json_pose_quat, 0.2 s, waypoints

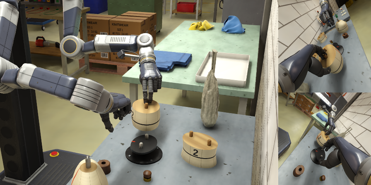R 472 -271 169, 2 31 -95, 6 95 31, 39, tips 15 20 125, 24 74 125, 7 74 125, -10 40 66, -21 39 59. L 490 -6 136, 12 -26 -96, -41 86 -29, 42, tips 15 -17 124, 24 -79 126, 6 -69 124, -10 -42 56, -22 -42 51. Base. Camera 844 -1123 659, -30 87 -39, 95 33 0
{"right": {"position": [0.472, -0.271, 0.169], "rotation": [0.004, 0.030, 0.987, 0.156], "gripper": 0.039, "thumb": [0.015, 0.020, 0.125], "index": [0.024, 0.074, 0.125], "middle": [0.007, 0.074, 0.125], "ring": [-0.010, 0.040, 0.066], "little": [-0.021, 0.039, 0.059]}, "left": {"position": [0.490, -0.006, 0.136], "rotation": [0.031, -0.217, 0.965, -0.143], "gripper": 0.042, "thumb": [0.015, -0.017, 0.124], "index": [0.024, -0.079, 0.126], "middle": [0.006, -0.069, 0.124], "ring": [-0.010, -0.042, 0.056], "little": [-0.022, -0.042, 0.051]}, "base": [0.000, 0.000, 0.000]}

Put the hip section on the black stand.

{"right": {"rotation": [0.004, 0.030, 0.987, 0.155], "gripper": 0.038, "index": [0.024, 0.073, 0.126], "middle": [0.006, 0.073, 0.125], "little": [-0.021, 0.039, 0.060]}, "left": {"position": [0.507, -0.047, 0.162], "rotation": [0.022, -0.160, 0.976, -0.143], "gripper": 0.025, "thumb": [0.017, -0.034, 0.121], "index": [0.022, -0.066, 0.124], "middle": [0.006, -0.066, 0.123], "ring": [-0.011, -0.042, 0.056], "little": [-0.021, -0.041, 0.051]}}
